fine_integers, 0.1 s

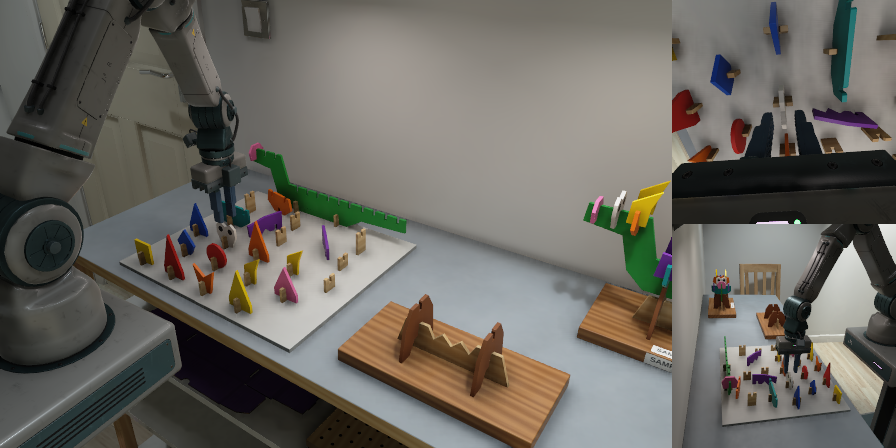R 513 101 89, 0 0 -100, 100 -6 0, 24. Base. Camera -261 -702 653, 73 49 -48, 55 -83 -2
51317,10092,8887,22851,21506,-25,2373,0,0,0

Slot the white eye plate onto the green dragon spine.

51187,10175,7661,22861,21499,-36,2373,-7,0,0
